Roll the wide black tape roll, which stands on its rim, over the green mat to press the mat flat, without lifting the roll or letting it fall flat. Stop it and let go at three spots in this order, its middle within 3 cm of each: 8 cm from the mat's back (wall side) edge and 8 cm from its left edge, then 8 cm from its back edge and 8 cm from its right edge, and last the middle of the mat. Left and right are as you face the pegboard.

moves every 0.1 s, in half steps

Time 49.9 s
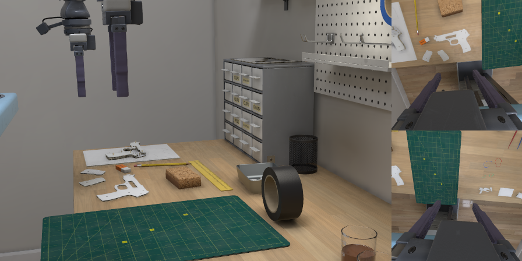C512 R463527456500600500522500403080e399430445 L424541564500600500522500403080e375430536

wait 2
R500498500e496506500 L500498500e496506496
Re494512498 Le490512495
Re490522499 Le483522491
Re486528497 Le481528489
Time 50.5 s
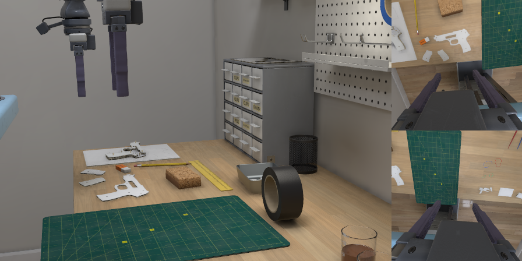C512 R463527456500600500522500403080e398432445 L424541563500600500522500403080e374432535

Re484534497 Le477534487
Re484540497 L500498500e475540486
R500498500e484544497 Le473546486
Re484548497 Le473550486
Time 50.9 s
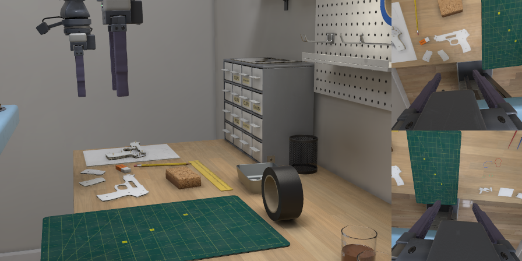C512 R463527456500600500522500403080e395438444 L424541563500600500522500403080e370438533

Re484550497 Le475552486
Re486552497 Le477554487
Re488552499 Le479554487
Re490552499 Le481554489
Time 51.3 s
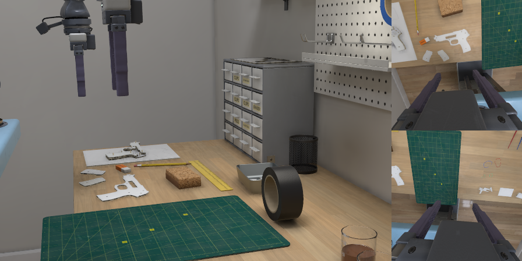C512 R463527456500600500522500403080e393447444 L424540563500600500522500403080e365447531

R500500500e492552499 L500500500e483554491
Re494548498 Le486550493
Re496544498 Le488544493
Re496536500 Le492538495
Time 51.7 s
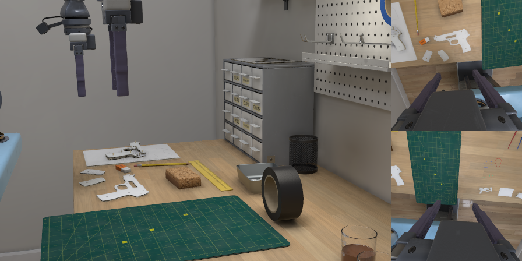C512 R463527456500600500522500403080e391455443 L424540563500600500522500403080e363456529

R500502500e498530500 L500502500e494530496
Re500522500 Le496522498
hold
hold
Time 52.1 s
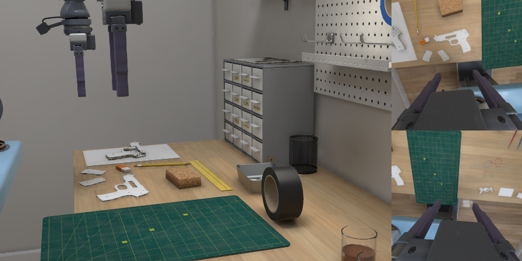C512 R463527456500600500522500403080e391460443 L424541564500600500522500403080e362460529

hold
R517508509502494498500
R535514522502486496500
R560522536504474494500
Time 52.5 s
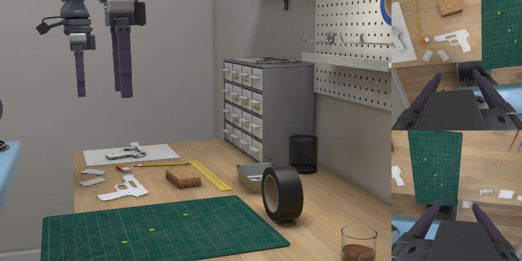C512 R466528457501600501525500403080e393460444 L424541563500600500522500403080e362460529

R577530547505466492500
R594536556507460492500
R602542562507458490500
R606544565509456489500
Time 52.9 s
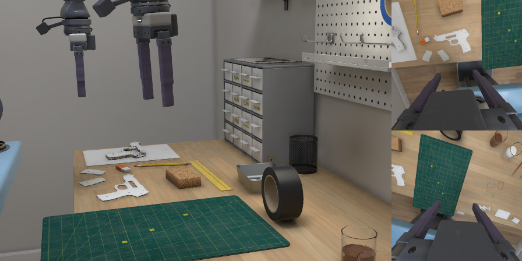C512 R481534466505600505546502411080e406461447 L424541563500600500522500403080e362460529

R606544565509454487500
R606544565509454487500
R604546565509454487500
R605548567509454487500
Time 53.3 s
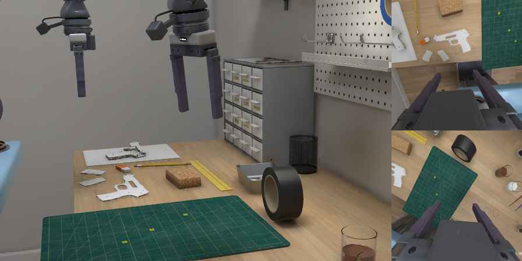C512 R496540476508599511565503424080e423467452 L424541563500600500522500403080e362460529

R603550568509454487500
R603552568509454487500
R600554566509454487500
R598558566509454487500
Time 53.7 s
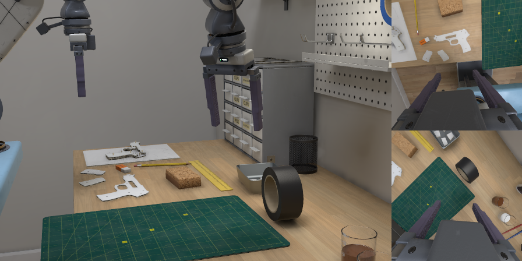C512 R514549487511598518584501445080e439477457 L424541563500600500522500403080e362460529

R594560566509454487500
R586562563509458487500
R574562557507460488500
R559558548507466490500
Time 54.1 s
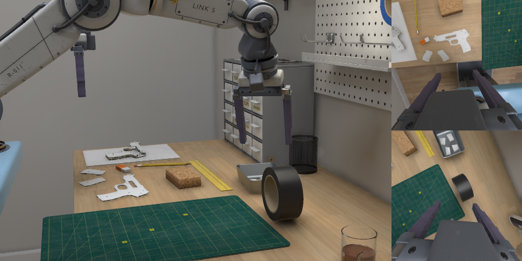C512 R531561500511596527596497472080e454492462 L424541563500600500522500403080e362460529

R545554539505472492500
R530544528506478494500
R517534519504484496500
R509520511
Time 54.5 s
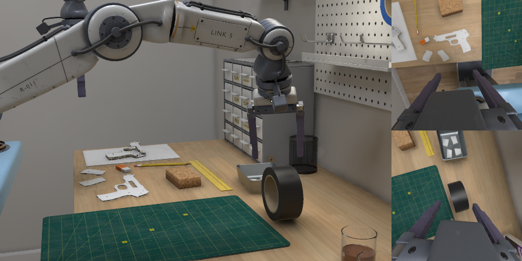C512 R537568505510595531599494485080e460503464 L424541563500600500522500403080e362460529

hold
hold
hold
R504516504
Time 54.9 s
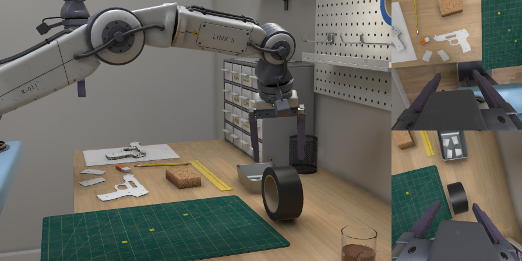C512 R538570506510594532599493488080e461504465 L424541563500600500522500403080e362460529

R509532509
R511550515
R511554519500500498500
R507550518
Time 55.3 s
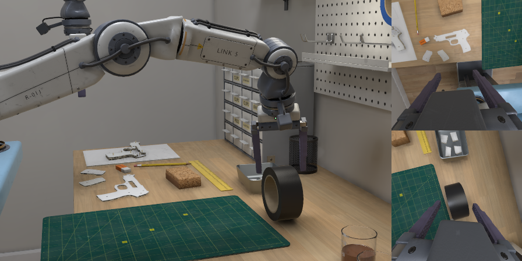C512 R539578509511594531599493488080e463509466 L424541563500600500522500403080e362460529

R505538514500500498466
R503524508
hold
hold
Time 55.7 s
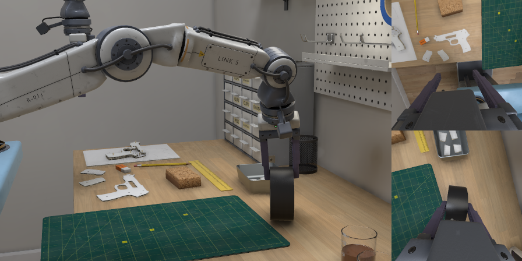C512 R540581510511594532599492488049e464511467 L424541563500600500522500403080e362460529

hold
R500506500500500500496
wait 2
R500508500500516500500
R500510500500534502500
R498510500500552502500
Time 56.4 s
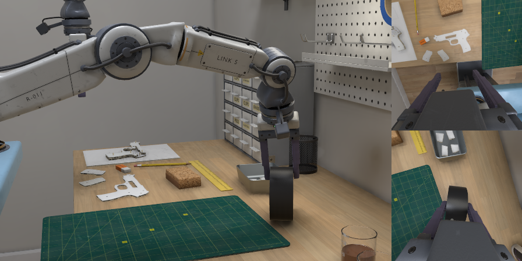C512 R540581510513594531598493480049e463510467 L424541563500600500522500403080e362460529

R498510498502562504500
R496510498502566502500
R496508496504568502500
R496508498504568502500
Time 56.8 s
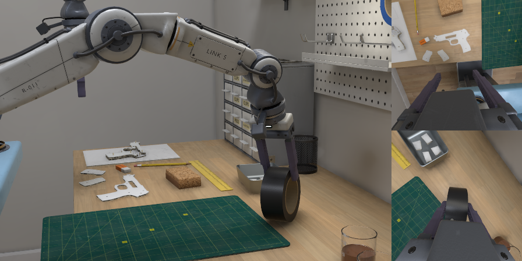C512 R540582510523594526584494446048e459503469 L424541563500600500522500403080e362460529

R494508496506568502500
R494506498506568500500
R492506499506566498500
R492506499508566495500
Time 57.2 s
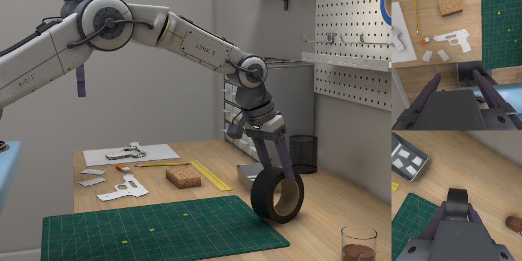C512 R539582509532593518556496418048e455498471 L424541563500600500522500403080e362460529

R490506499510566493500
R486508499509566487500
R482510499509564483500
R474512500507548478500
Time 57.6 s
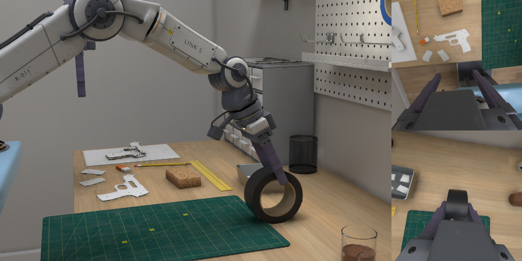C512 R537582509543590508521499402048e451494474 L424541563500600500522500403080e362460529

R468516498506532474500
R460520499504520474500
R450522499504512476500
R438526500503508480500
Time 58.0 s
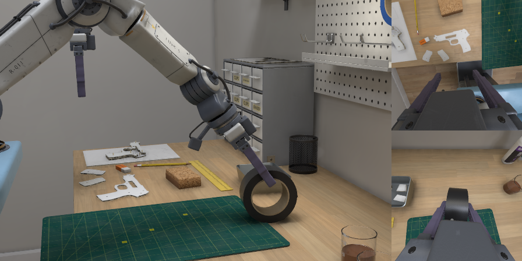C512 R533583509557582503506499400048e444488476 L424541563500600500522500403080e362460529

R430528498503502482500
R424534499503500490500
R426540499504500494500
R428546499502500496500
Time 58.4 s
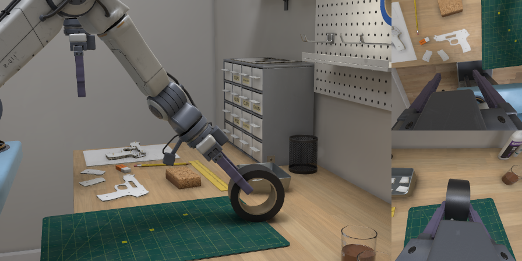C512 R520587508566575503505500400048e438484478 L424541563500600500522500403080e362460529

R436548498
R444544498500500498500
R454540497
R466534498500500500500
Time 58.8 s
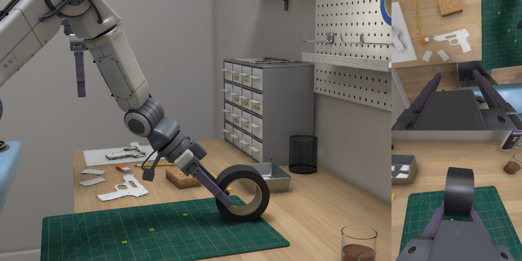C512 R510593508568573503504500400048e437485481 L424541563500600500522500403080e362460529

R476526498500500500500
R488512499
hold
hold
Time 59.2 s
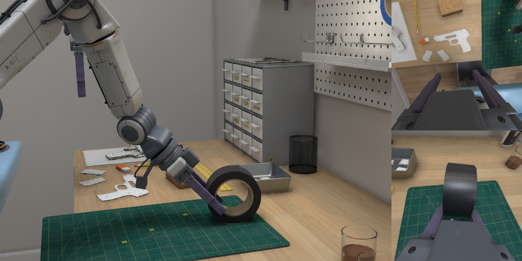C512 R507597508568573503505500400048e437486483 L424541563500600500522500403080e362460529

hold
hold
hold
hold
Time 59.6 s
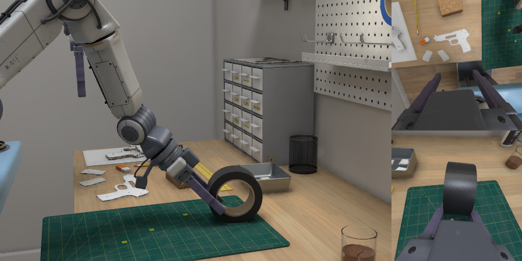C512 R507597508568573503505500400048e437486483 L424541563500600500522500403080e362460529

R500500500500500500524
hold
hold
hold
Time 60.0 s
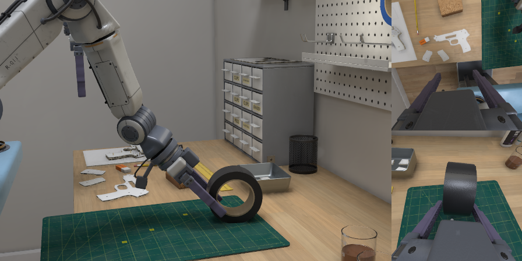C512 R507597508568573503505500400072e437486483 L424541563500600500522500403080e362460529

R500498498500500504500
R504490498499500512500
R508482497499500520500
R510478499498500526500
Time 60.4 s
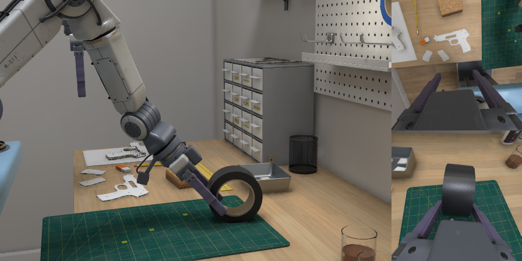C512 R508595507564577502504500400072e436485481 L424541563500600500522500403080e362460529

R512476501498500526500
R512476503500500526500
R512478503500500524500
R510478501500500526500
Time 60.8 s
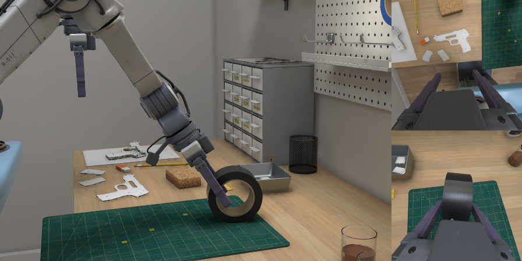C512 R510591507552586501504499400072e437483477 L424541563500600500522500403080e362460529

R508478501500498526500
R512474501500498532500
R518466503499500544500
R520462505499498550500
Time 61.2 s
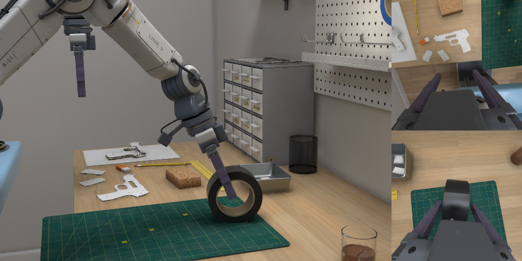C512 R513587507535594500503499400072e440484475 L424541563500600500522500403080e362460529

R516464507501498548500
R510472505502498534500
R506484504
hold
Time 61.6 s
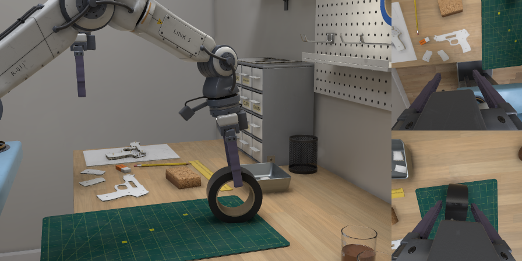C512 R515582508513599501504500400072e447491475 L424541563500600500522500403080e362460529

hold
hold
R500500500500500500475
hold
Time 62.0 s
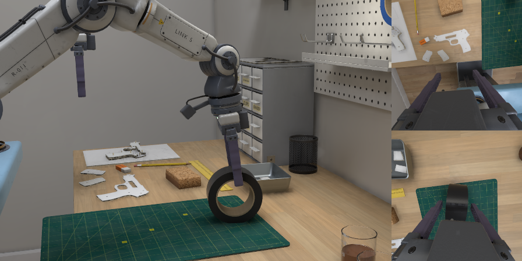C512 R515581508513599501504500400057e447491475 L424541563500600500522500403080e362460529

hold
R500500500500500500497
hold
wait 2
R492504499499500490500
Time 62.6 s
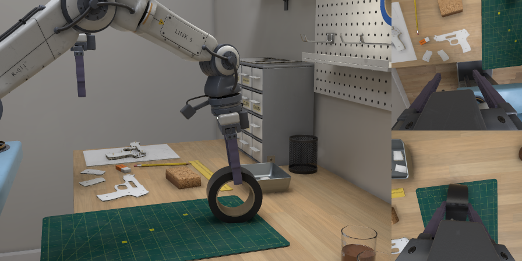C512 R515581508513599501504500400048e447491475 L424541563500600500522500403080e362460529

R484508499499498480500
R474510498500498468500
R468510496500500464500
R462512494500500462500
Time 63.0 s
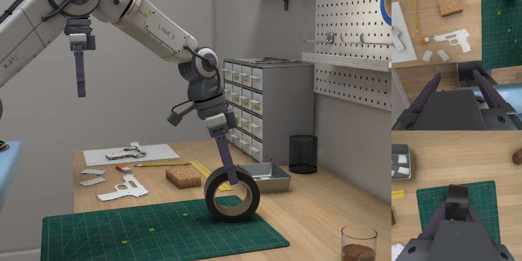C512 R513581508529596501505500400048e440484474 L424541563500600500522500403080e362460529

R460512495500500462500
R458514495500498466500
R458516495500498470500
R456518495500498474500
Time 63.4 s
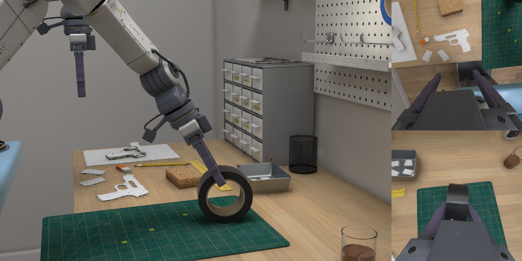C512 R506582508550587502505500400048e431477474 L424541564500600500522500403080e362460529

R448522495500500476500
R438524496501500480500
R432530496501500486500
R432534496
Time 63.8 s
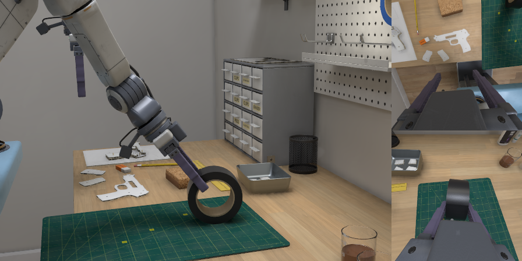C512 R497585507561579503505500400048e426475476 L424541563500600500522500403080e362460529

R440532498500500496500
R448530497
R460524497
R470522498500500500500
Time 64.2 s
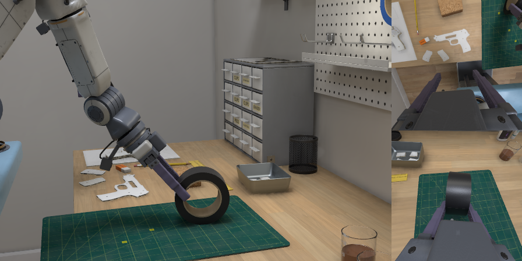C512 R488589507564577503505500400048e423475479 L424541563500600500522500403080e362460529

hold
R492510499500500500524
hold
hold
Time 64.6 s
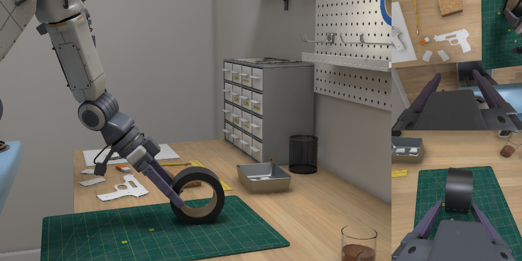C512 R486591507564577503505500400072e423476480 L424541564500600500522500403080e362460529

hold
R502498498498500504500
R506490498497500514500
R510484497498500524500
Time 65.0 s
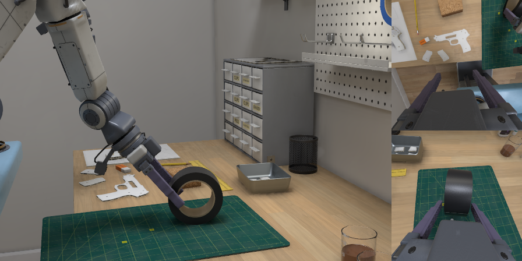C512 R486591506563578503505499400072e423476479 L424541564500600500522500403080e362460529

R512480501498500530500
R512478501500500532500
R514478503500500532500
R514478503500500532500
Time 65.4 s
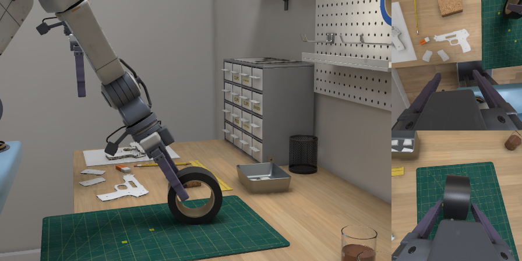C512 R488587506547588501504499400072e424473474 L424541563500600500522500403080e362460529

R514480505498500534500
R514480503498498538500
R516480503499498542500
R514480505500498538500
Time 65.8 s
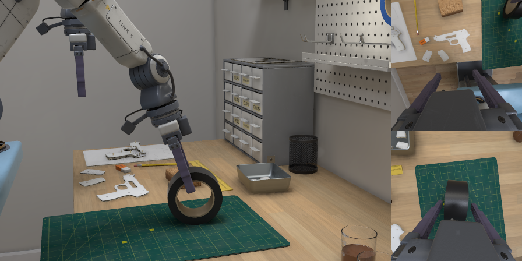C512 R491584506530595500504499400072e429475472 L424541563500600500522500403080e362460529

R512484505500498532500
R508490503501498522500
R504496502
hold
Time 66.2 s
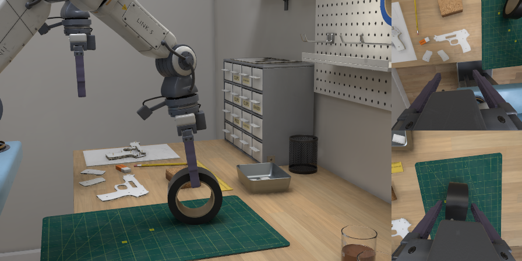C512 R493581507512599501506500400072e434478472 L424541563500600500522500403080e362460529

hold
hold
R500500500500500500475
hold
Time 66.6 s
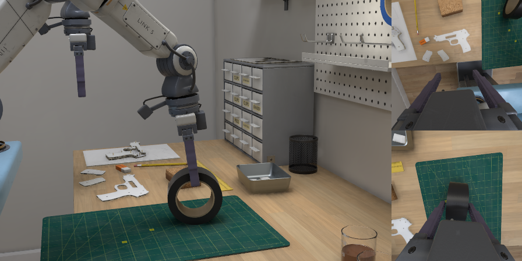C512 R493581507512599501506500400048e434478472 L424541563500600500522500403080e362460529

hold
R500500500500500500497
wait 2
R498502498500502496500
R490506499499502486500
R482508497498502474500
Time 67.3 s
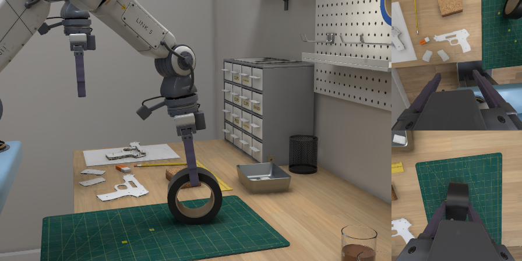C512 R493581507513599501505500400048e433477472 L424541564500600500522500403080e362460529

R472510496500502466500
R468510496500500462500
R462512494500500462500
R456512497500500466500
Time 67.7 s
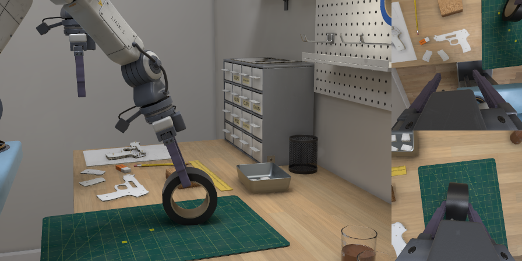C512 R488581507536593501504500400048e424472471 L424541563500600500522500403080e362460529

R448518497500498468500
R440522496500498472509
R434528496501498480507
R434528498501500486500
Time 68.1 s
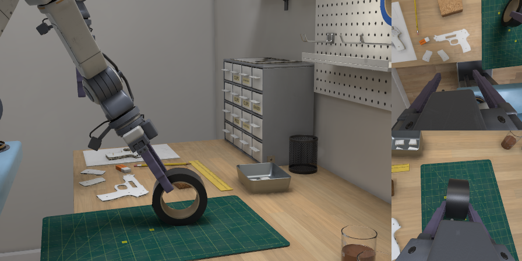C512 R479584506552586502505499400048e417470473 L424541563500600500522500403080e362460529

R434530498501500492500
R436534498500500496500
R442536498
R450532497500500498500
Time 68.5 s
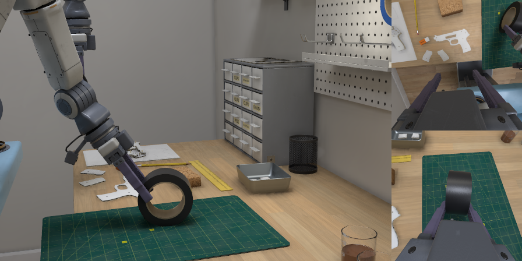C512 R468589506556583502505500400048e414471477 L424541563500600500522500403080e362460529

R462526496
R470524496
R480522497
R490516497498500504524
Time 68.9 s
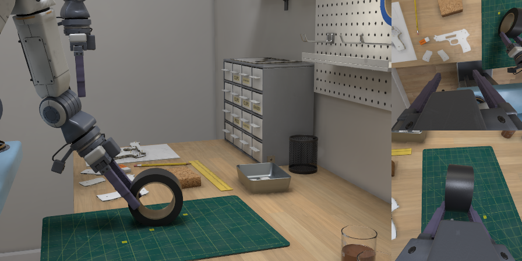C512 R462592506557582503505500400048e412472480 L424541563500600500522500403080e362460529

hold
hold
hold
hold
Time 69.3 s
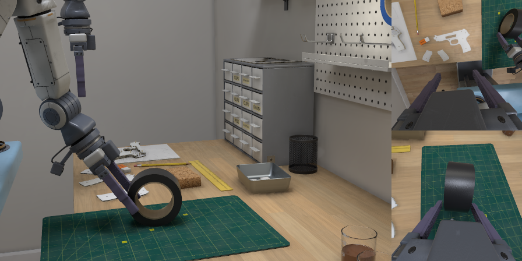C512 R462593505557582502505500400072e413472481 L424541563500600500522500403080e362460529

R504496500499502510500
R508490499497502522500
R512486499498500530500
R512484499498500532500
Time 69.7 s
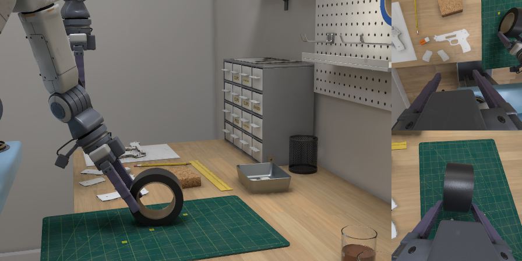C512 R463592505550586501504499400072e414471477 L424541563500600500522500403080e362460529

R512484501500500532500
R512484503500500534500
R510486503500498534500
R510484503498498538500
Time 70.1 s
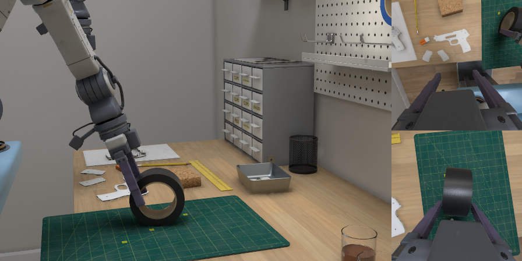C512 R466589505531595500504499400072e417470473 L424541563500600500522500403080e362460529

R510484503499498540500
R512482503499500544500
R512482503501500544500
R512480503501500544500
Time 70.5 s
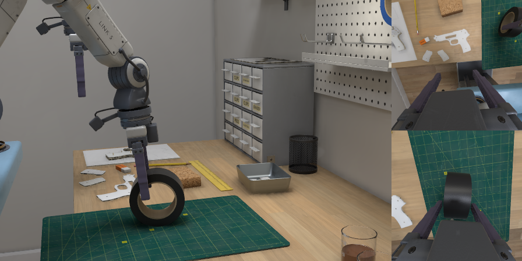C512 R468586505507600499504499400072e423472471 L424541563500600500522500403080e362460529

R514480503499498544500
R516482503499498544500
R516482503499500544500
R514484501498500538500
